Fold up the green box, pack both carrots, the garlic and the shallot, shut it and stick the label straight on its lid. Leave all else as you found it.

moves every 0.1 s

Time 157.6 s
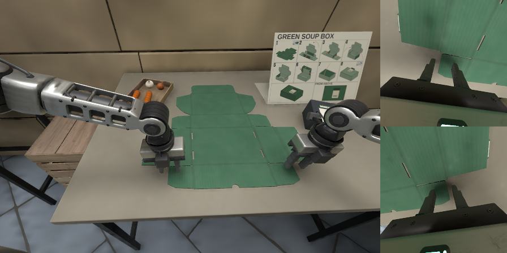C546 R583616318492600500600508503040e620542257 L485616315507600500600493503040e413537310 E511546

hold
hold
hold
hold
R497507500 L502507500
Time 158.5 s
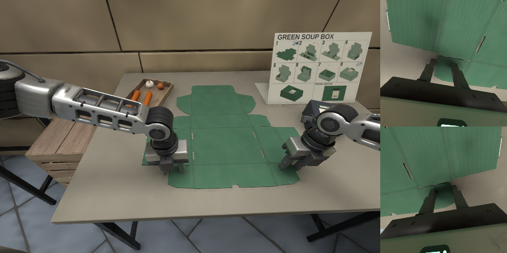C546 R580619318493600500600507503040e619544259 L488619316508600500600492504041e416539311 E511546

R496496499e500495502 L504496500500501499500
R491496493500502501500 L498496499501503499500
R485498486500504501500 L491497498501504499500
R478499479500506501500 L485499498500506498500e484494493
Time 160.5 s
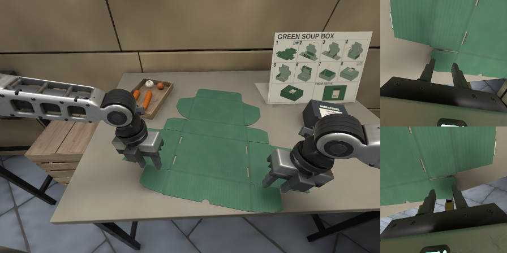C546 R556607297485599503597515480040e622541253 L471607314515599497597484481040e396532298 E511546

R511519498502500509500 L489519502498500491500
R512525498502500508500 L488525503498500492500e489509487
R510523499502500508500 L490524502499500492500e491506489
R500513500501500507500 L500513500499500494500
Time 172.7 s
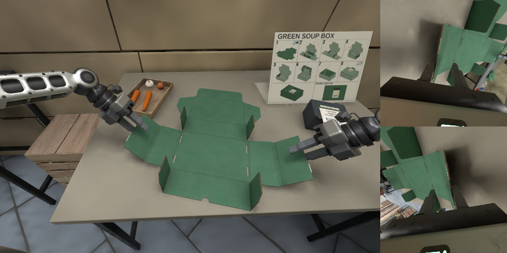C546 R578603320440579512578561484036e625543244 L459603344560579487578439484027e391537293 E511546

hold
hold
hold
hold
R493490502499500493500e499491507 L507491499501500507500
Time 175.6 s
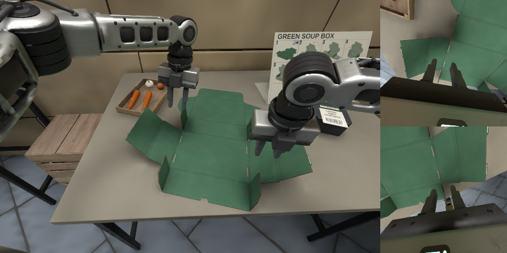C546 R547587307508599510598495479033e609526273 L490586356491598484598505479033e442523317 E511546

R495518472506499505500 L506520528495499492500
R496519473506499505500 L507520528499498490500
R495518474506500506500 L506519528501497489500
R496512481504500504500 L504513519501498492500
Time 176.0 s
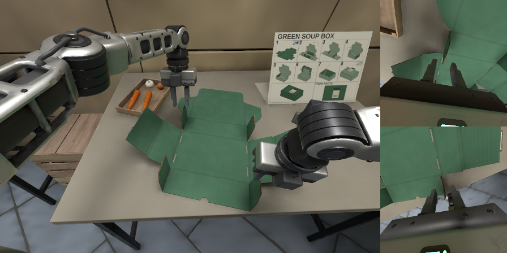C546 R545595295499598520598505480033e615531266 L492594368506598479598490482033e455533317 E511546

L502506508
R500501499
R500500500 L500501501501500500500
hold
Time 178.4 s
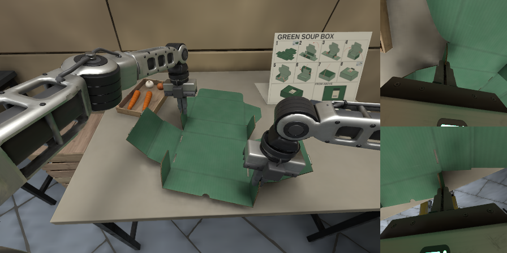C546 R544603299497599489598501479003e609535273 L494606371506599485598491481003e458539316 E511546

R500497510485500503500 L503494489503503510500e493485502
R500498509489501503500 L502496490507501505500
R500499508490501503500 L501497490508500501500
R501499509489501503500 L502496489511500501500
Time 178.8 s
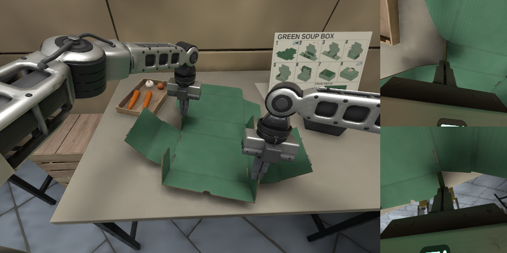C546 R544602302494595469598500480003e605537277 L494604368495600496598504480003e450532317 E511546

R502499512486501503500 L503496488514499502500
R502500513484501504500 L503497486517498501500
R502501513483502504500 L502497486517498501500
R502503515490502503500 L503498486517498501500e490483498
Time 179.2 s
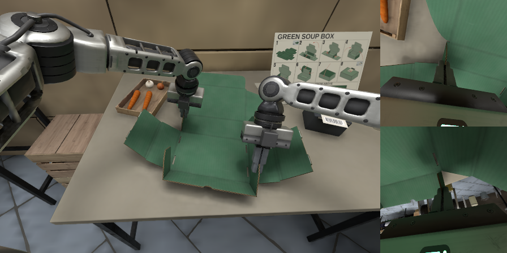C546 R545602306489584446598500479003e598541282 L495602363491597521598512485003e441524317 E511546

R503506520502501500500 L503499486518498500500e495484498
R504510524510501498500e496496503 L504500485518497500500e499487498
R504514525513502498505e499496501 L504501485517496500500e504492499
R503516523514502498500 L503502486517497499500e506496500
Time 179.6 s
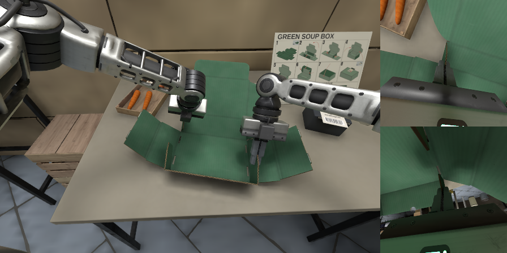C546 R547605314490587452598500480003e594540285 L495602359487587547598517496003e441519317 E511546

R503518520514502498500 L502503486517499497500
R501517515514501498500 L501504484513499495500
R500515509514501498500 L501508481506498493500
R499513505513501498500 L501512478500498492500
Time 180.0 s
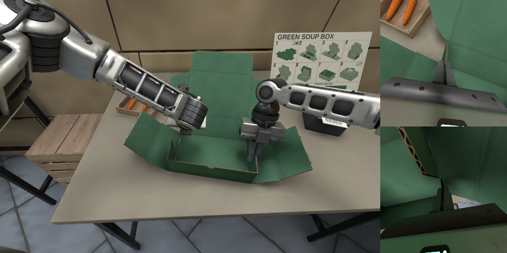C546 R548611320494595468598500480003e596541283 L494603354488576564599513503003e441520317 E511546

R499513502512501498500 L500516477497498491505
R498513501512501498500 L499519481495499491500
R498513501513502498500 L499520486494500491500
R499512501510501499500 L500519490493500493505e486516499
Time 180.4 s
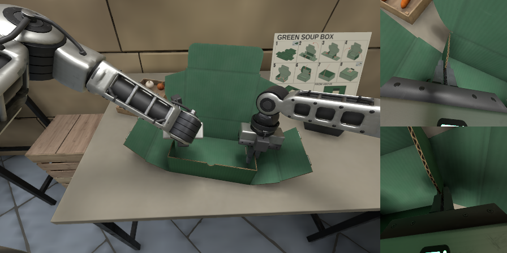C546 R548614321497599486598500479003e600541281 L493608346494578562600504505004e437524317 E511546

R499509500e503501498 L501518493491500496500e489515500
L501517496490500497500e490513499
L502516498490501497500e493509499
L502515497490501498500e496505500
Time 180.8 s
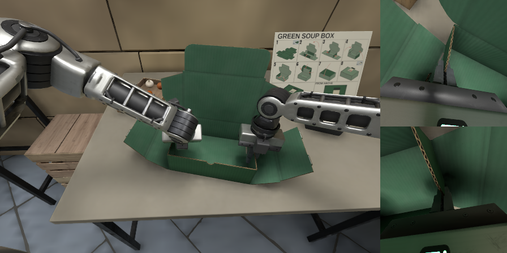C546 R548614322498599490598500479003e601539281 L493612344496585553600502506003e434527317 E511546

L502514498490501498505
L502515497490501498500
L501515497491502499500
L501514497492502500500
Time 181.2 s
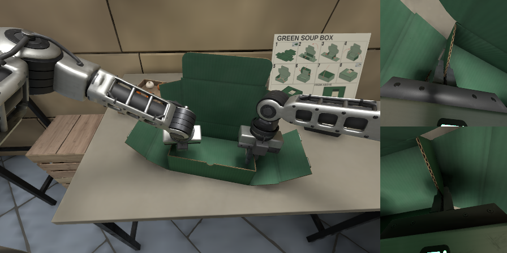C546 R548616322497599490598500479003e600540281 L493617343498590543600500506003e433530317 E511546

hold
hold
hold
R500502500499501500519 L500508498500500500500
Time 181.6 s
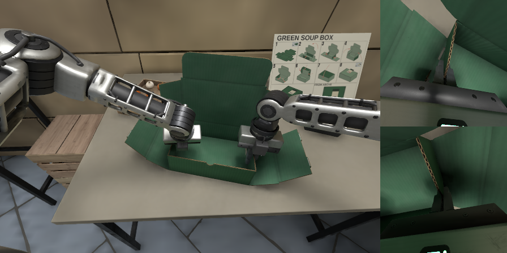C546 R548616322497599490598500479003e600540281 L494618343498591541600500505003e433531317 E511546

R500495500 L500508499502500500500
R500475503500500500500 L500507499
R502456505
R505448506
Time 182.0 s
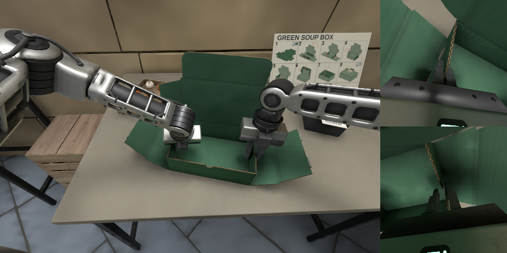C546 R548606322498599490598500478022e601536280 L494618343498591541600500506003e433531317 E511546

R510451504500500502500
R524463500502500505500
R539475497503500508528
R547484495504501510500
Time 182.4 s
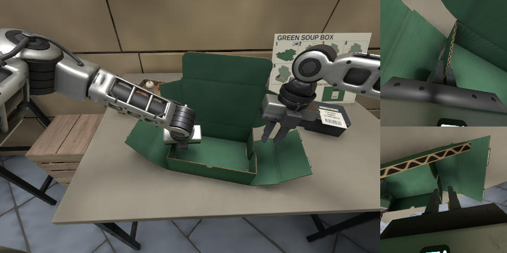C546 R558589322491599493597507478029e611530272 L494618343498591541600500506003e433531317 E511546

R548488495504501510500e530499459
R549493495504500510500e526501460
R549498496504500510500e521504461
R548508495504500510500e516507465
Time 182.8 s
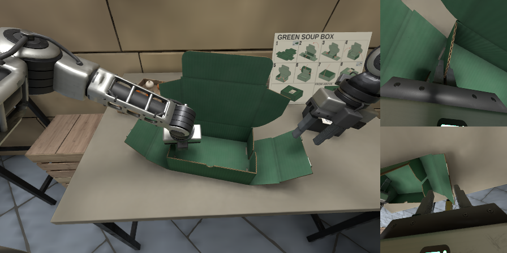C546 R580584320475597500595524479050e622530254 L494617343498591541600500506003e433530317 E511546

R545517494504500509500
R537529494504501509500
R526539495504501510500
R511546499504500510500
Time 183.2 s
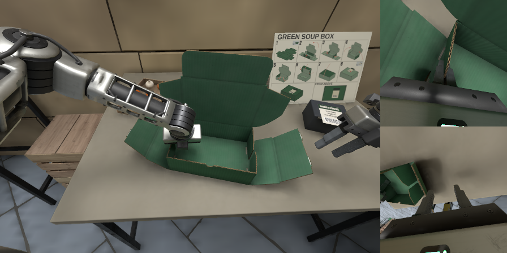C546 R595596317461592506590539480050e626535243 L493617343498591541600500505003e433530317 E511546

R498546502505500509504
R485530504504500512500
R478511504504500515511
R476499506504500516500
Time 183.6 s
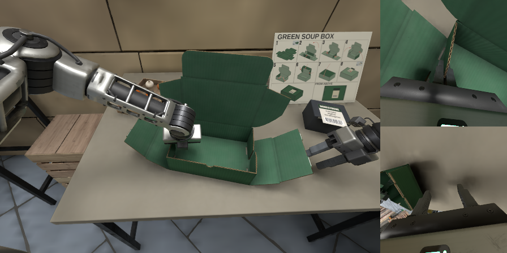C546 R591609318445583511581556483065e625542243 L494617343498591541600500505003e433530317 E511546

R476494506503501516514e498507503
R475491506503501517500e498506504
R473491505503500516508
R468493507503500514500
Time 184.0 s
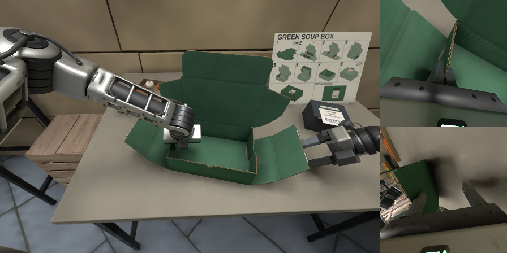C546 R580605321427566516564575486087e625545244 L494617343498591541600500505003e433530317 E511546

R463496508503500512500
R461502509502500509500
R464506508501500505495
R475503505500499502500
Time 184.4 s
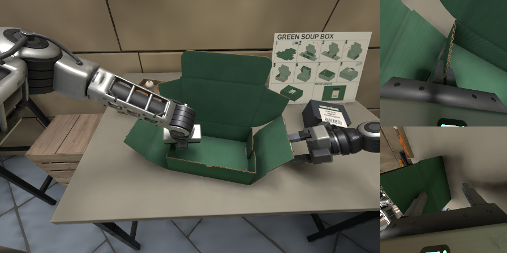C546 R564605324418554518553584488085e622551248 L493617343497591541600500506003e433530317 E511546

R487495502
R486489503499500497495e501490505
R481488504499500494500
R484492503499499495495 L501508498501501500505
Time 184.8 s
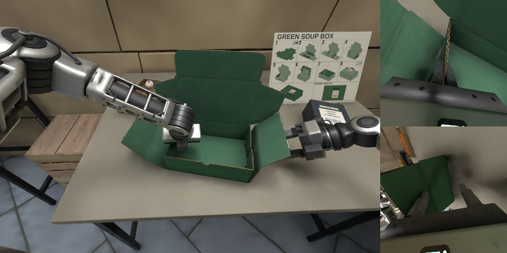C546 R559601325419557518555582488075e622548250 L493617344497591542600500507005e432530317 E511546

R490498502 L502508497500502500505
R493501501500500499495
R494502501
R496502501499500499495
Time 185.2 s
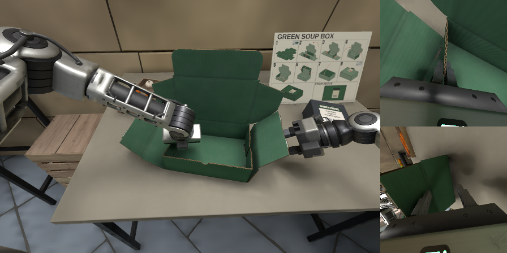C546 R558600326420557518556582488063e622547250 L493616343497590543600500506006e433530317 E511546

hold
R497501501500499499495
hold
R498501501499500499500
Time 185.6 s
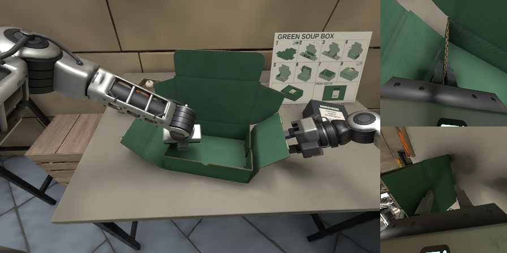C546 R558600326420558517556582488052e622547250 L493617343497590543600501506005e433530317 E511546

hold
R498501501500500499500
hold
hold
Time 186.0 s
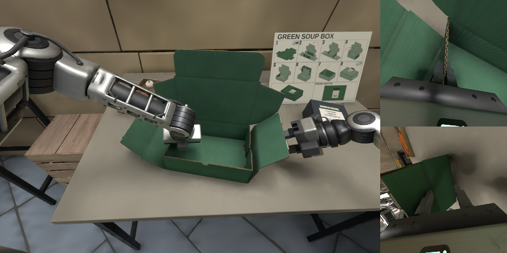C546 R557600326420558517557581488052e622547250 L493617343496590543600501507005e433530317 E511546

R489498503499500497494
R480495504498500495500
R474495506498499491500
R473499506498499487500 L502508497499502499505
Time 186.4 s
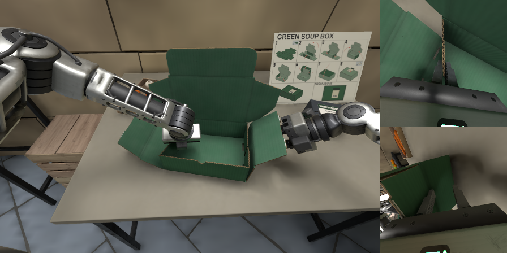C546 R551598327426566516564575487044e621545254 L492616344496590544600500507008e432530317 E511546

R479506505499500484500 L503509496
R485513503499500481500 L505510495498502499505e506502502
R486518501499499479500
R487518503501500478500e486482526 L508510494498502499505
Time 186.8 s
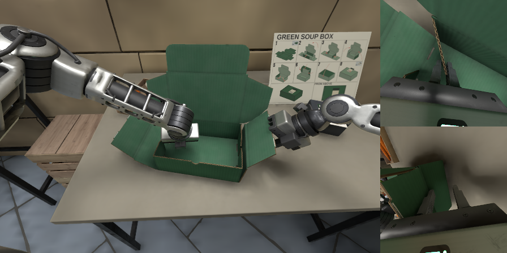C546 R549602328443581518579559485044e619540260 L492617344496590544600501508012e432529317 E511546

R488518505502500477500 L509509493498503499505
R497513508503501477500
R500515505504502478500 L504503497499502499505
R502514505505503479500 L501503499499501499505
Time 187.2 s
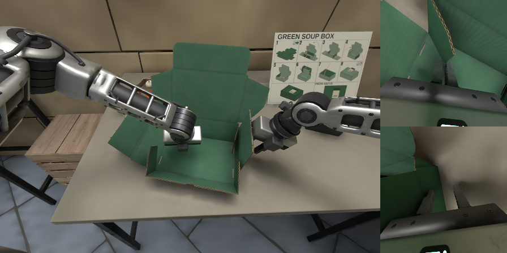C546 R547608329471593522593533486045e613533269 L494618343498590543600500505004e434530317 E511546

R504511504505504480500
R504506502504503486500 L499503500500500500497
R502502501
hold
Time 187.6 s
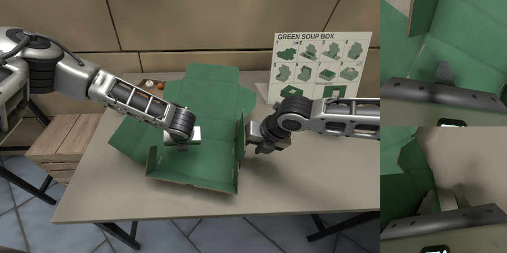C546 R548610330486595527597518484046e608531274 L494618343498590543600500505000e434530317 E511546

hold
L500500500
hold
R500500500
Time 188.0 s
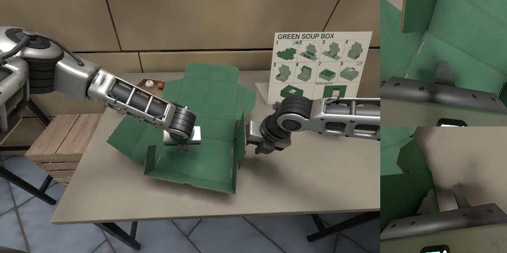C546 R548610330486595527597518484046e608531274 L494618342498590543600500505000e434530317 E511546

hold
hold
hold
hold
hold
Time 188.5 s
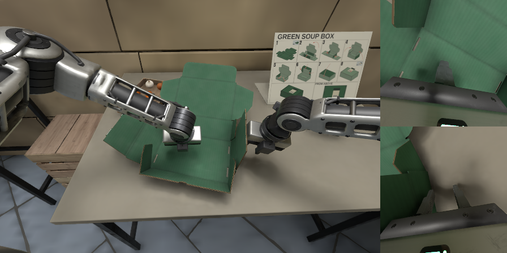C546 R548610330487595527597518484046e608531274 L494618343498590543600500505000e434530317 E511546

R513500494499499508494
R527500488498498516500
R533500484498498519500
R532498485498498519500
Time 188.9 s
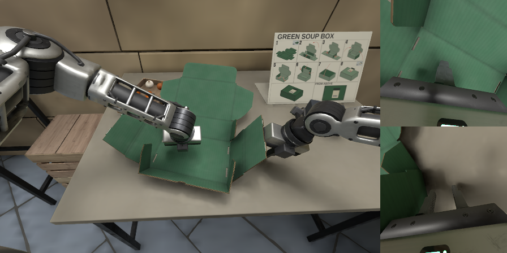C546 R557610326468592525592536486040e618534261 L494618343498590543600500505000e433530317 E511546

R531496486498498518500
R531494486498498518500
R530492485498498518500
R527487486498498519500 L500497500500501500536
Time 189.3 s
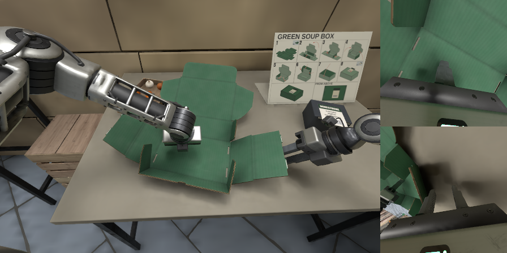C546 R571607320444580521579559486040e625538245 L494618343498590543600500505000e434530317 E511546

R519479489499498519500 L500482500497504499500
R509472493499498518500 L500466500494507499500
R496466497499498513500 L500458501493509499500
R486465502499499508500e501492501 L500458503493510499500e484474493
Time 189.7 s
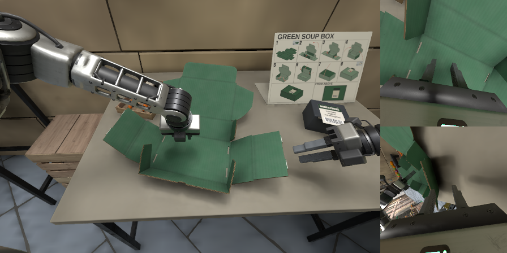C546 R575596316425564518563577487040e627539238 L494606343503593536600498496036e428522315 E511546

R488477502499499504500 L497463512493510499500e486479493
L494470523493509499500e487488494
R500500500 L493478532492509499500e493497497
R500500501 L492484534493509499500e498503500
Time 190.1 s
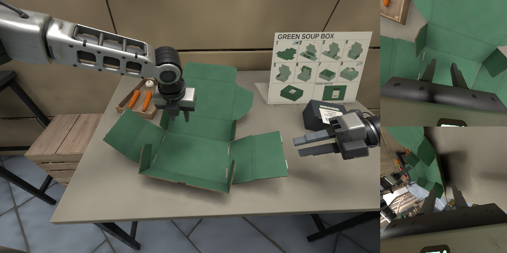C546 R572590317423562517560579487040e627537239 L492592351509596525598495482036e423516313 E511546

L495492522496506499500e499502500
L498498508
hold
hold
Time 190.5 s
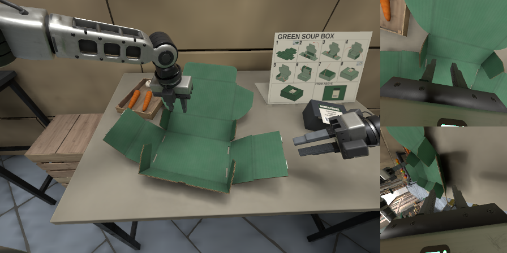C546 R572589317423562517560579487040e627537239 L490590357511597521597494477036e423517313 E511546

R488508502501501502500
R476515504501501504500
R471517504501500504500
R473515504501500504500
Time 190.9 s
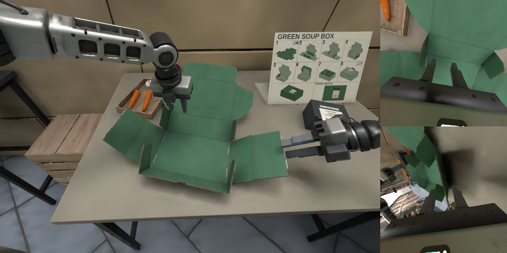C546 R564594318421558518557581487040e626540242 L490590357511597521597494477036e423517313 E511546

R483510502
R495504501500501501500
R500500500
R501500499500500500460
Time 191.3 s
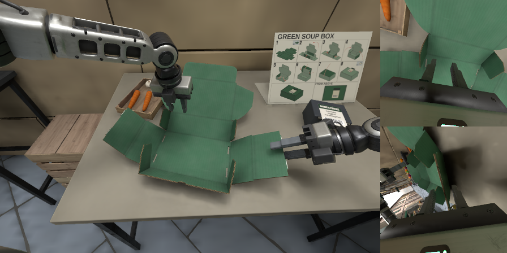C546 R560597319419556519554583487040e625542244 L490590357511597521597494477036e423517313 E511546

hold
R500500500
hold
hold
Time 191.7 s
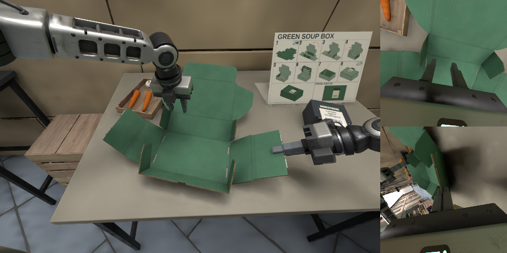C546 R560597319419556519554583487002e625542244 L490590357511597521597494477036e423517313 E511546

hold
R503499501498500493500
R506497501497499485500
R506496501496499482500
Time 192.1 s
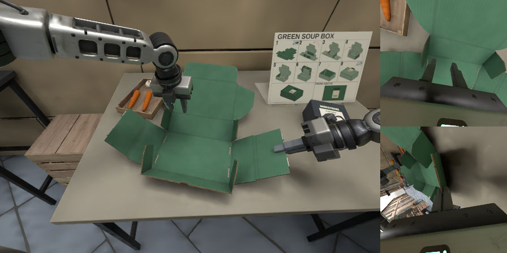C546 R561596319428567517565574485002e625539245 L490590357511597521597494477036e423517313 E511546

R506497501496500482500e498480511
R507498501496500482500
R506498502496499482500
R506499502496499482500
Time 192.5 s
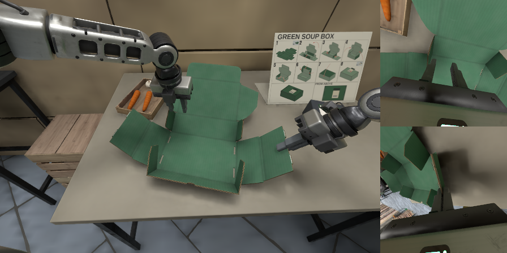C546 R564595320448584512582554482002e624532250 L490590357511597521597494477036e423517313 E511546

R505499502496499482500
R505500501496500482500
R505500501496500482500
R504501501496500482500
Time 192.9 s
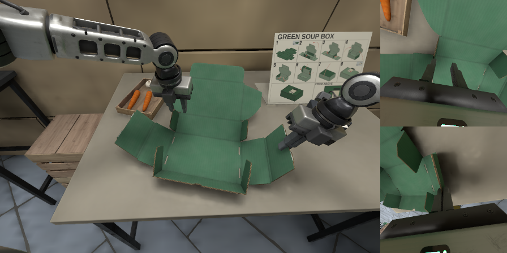C546 R566595320471596506594529481002e621526257 L490590357511597521597494477036e423517313 E511546

R504501502496499482500
R504502502496499482500
R504502502496500482500e482486523
R504504501496500482500
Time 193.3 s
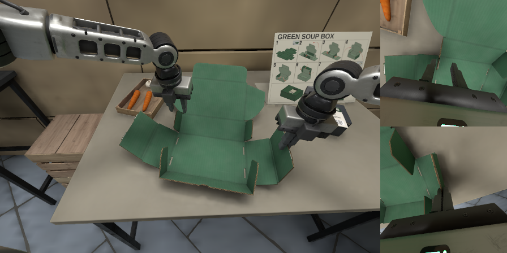C546 R567595321497600501598503481002e614521266 L490590357511597521597494477036e423517313 E511546

R504503501497500484500
R503499500499500497500
R503494500501500510500
R503492499503500517500
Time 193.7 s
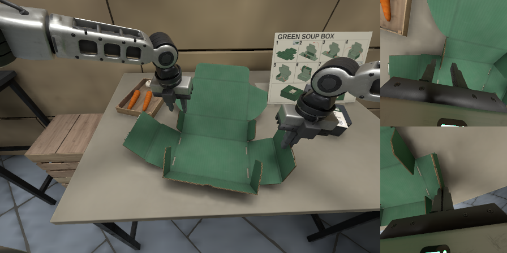C546 R568594321496600501598504481002e613520267 L490590357511597521597494477036e423517313 E511546

R502492499503500517534
R501494500502500510500
hold
hold
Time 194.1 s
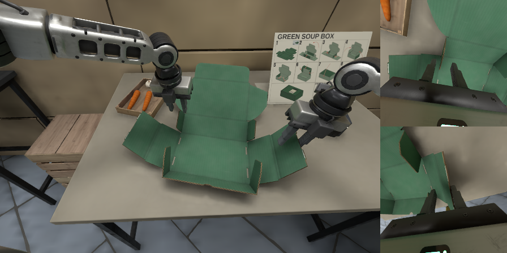C546 R569592321483598503597517481036e618523261 L490590357511597521597494477036e423517313 E511546

R500500500500500500500
R500500500
R500497500
R502481499498500500500
